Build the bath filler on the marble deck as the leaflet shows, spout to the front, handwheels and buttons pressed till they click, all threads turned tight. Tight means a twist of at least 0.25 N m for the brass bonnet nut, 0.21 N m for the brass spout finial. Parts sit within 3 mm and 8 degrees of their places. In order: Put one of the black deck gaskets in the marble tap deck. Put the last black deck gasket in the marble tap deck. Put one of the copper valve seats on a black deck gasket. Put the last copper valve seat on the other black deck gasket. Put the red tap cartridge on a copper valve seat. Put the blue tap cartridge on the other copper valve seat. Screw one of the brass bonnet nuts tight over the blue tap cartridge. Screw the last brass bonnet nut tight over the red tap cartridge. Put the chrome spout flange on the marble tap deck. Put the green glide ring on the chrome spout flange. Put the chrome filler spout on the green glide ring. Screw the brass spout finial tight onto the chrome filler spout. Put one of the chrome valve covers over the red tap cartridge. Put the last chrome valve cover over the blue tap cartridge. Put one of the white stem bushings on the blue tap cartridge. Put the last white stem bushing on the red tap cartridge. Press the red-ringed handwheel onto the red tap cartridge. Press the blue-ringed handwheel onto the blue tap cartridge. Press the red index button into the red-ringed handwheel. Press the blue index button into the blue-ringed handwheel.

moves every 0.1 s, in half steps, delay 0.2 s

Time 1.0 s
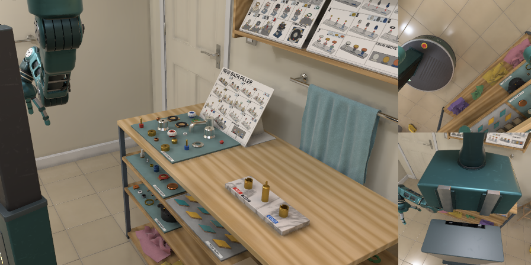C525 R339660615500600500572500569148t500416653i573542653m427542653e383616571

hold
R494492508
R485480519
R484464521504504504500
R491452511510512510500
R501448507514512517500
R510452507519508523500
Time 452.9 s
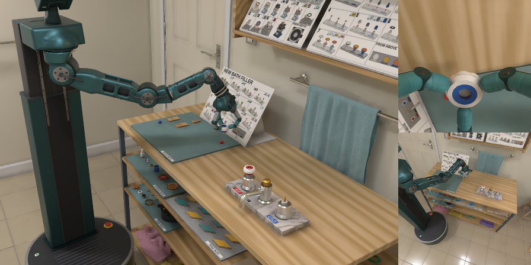C525 R530686654500600500402500520039t500472637i524514637m476514636e450648652

R500498503t500521486i475484480m524485481 B500500484
R500498506t500521485i475483479m525484480 B502500495
Ri475483479m525484480 B508500500
Ri475483479m525484480 B518500501
Ri475483479m525484480 B530500501
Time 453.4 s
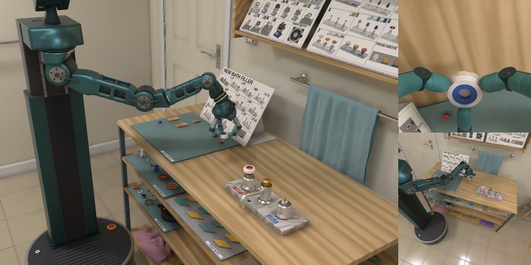C525 R529686639500600500404500528039t500472637i524514637m476514636e449648644

Ri475483479m525484480 B540500500
Ri475483479m525484480 B549500500
Ri475483479m525484480 B556500500
Ri475483479m525484480 B562500500
Ri475483479m525484480 B567500500
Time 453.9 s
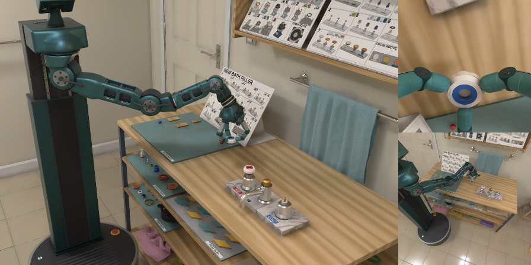C525 R537686625500600500404500528039t500472637i524514637m476514636e457648630

Ri475483479m525484480 B570500500
Ri475483479m525484480 B572500499
Ri475483480m525484481 B570500499
Ri475483480m525484481 B568500499
R499498501i475483479m525484480 B565500500
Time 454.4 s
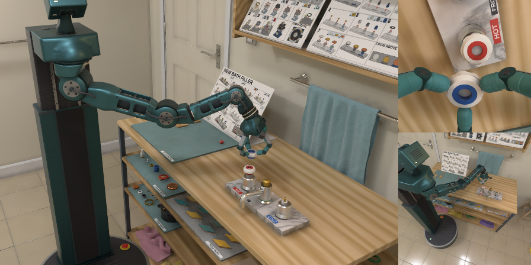C525 R556686596500600500404500528039t500472637i524514637m476514636e475648601

Ri475483480m525484480 B560500500
Ri475483480m525484480 B553500500
Ri475483480m525484480 B544500500
Ri475483480m525484480 B535500500
Ri475483480m525484480 B525500500
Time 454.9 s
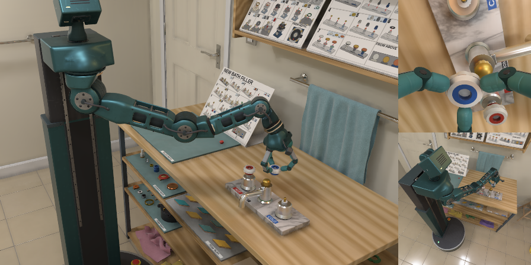C525 R573687568500600500404500529039t500472637i524514637m476514637e492648573

Ri475483480m525484480 B514500500
Ri475483480m525484480
Ri475483480m525484480
Ri475483480m525484480
Ri475483480m525484480
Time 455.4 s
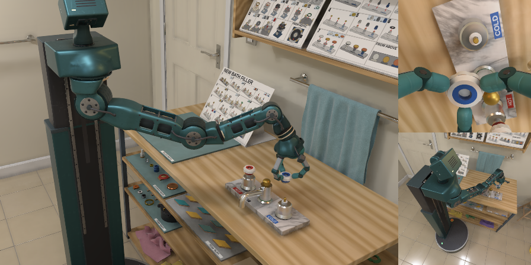C525 R579687558500600500404500529039t500472637i524514637m476514637e499648564

Ri475483480m525484480
Ri475483480m525484480
Ri475483480m525484480
Ri475483480m525484480
Rt500521484i475483480m525484480
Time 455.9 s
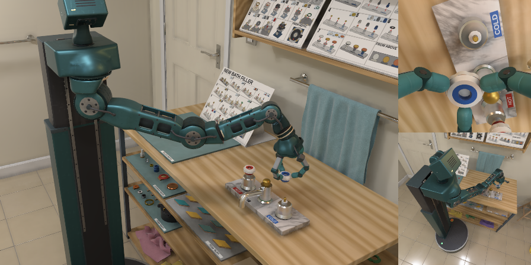C525 R579686558500600500404500529039t500472637i524514637m476514637e498648564

Ri475483480m525484480
R500500497i475483480m525484480
R499500487500504500500i475483480m525484480
R498498472500510500500i475483480m525484480
R496498452500518500500i475483480m525484480
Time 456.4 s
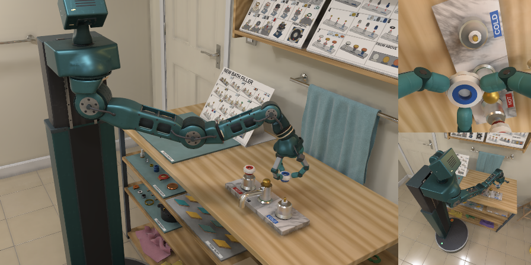C525 R579686558500600500404500529039t500472637i524514637m476514637e498648564

R496500438500524500500i475483480m525484480
R497504448500520500500i475483480m525484480
R499506467500512500500i475483480m525484480
R499504487i475483480m525484480
Ri475482480m525484480
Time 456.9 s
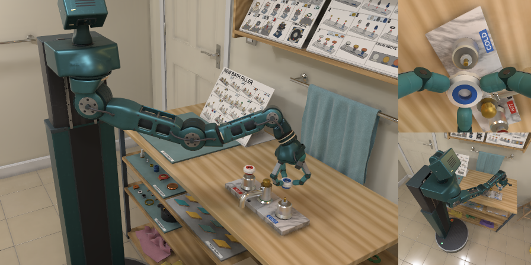C525 R578687547500600501409500542039t500472637i524514637m476514637e498648559

Ri475482480m525484480
R500500500i475482480m525484480
R500502500i475482480m525484480
R500512500i475482480m525484480
R499524501i475482480m525484480
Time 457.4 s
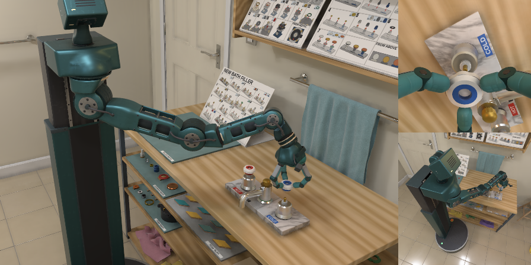C525 R578687545500600500410500544039t500472637i524514637m476514637e498647558

R497532500i475482480m524484480
R497534500i475482480m524484480
R499528499i475482480m524484480
R500520500i475482479m524484480
Ri475482479m524484480
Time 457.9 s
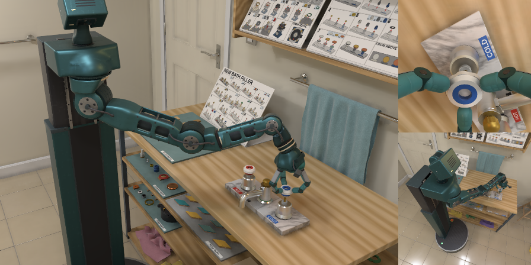C525 R578694545500600500410500544039t500472637i524514637m476514637e497650558

Ri475482479m524484480
Ri476482479m524484480
Ri476482479m524484480
R499500501i476482479m524484480
R499508501i476482479m524484480
R500516500i476482480m524484481
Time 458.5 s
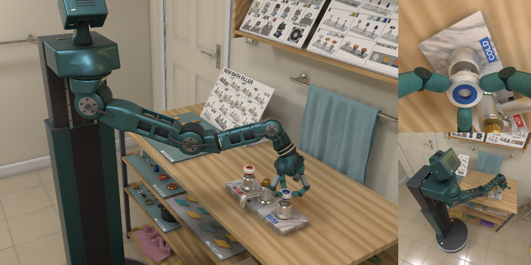C525 R578696545500600500410500544039t500472637i524514637m476514637e497651558

R499522499t500522484i476482480m524484481
R499520499i476482479m524484480
R499526499i476482480m524484481
R499532499t500521484i476482480m524484481
Ri476482480m524484481
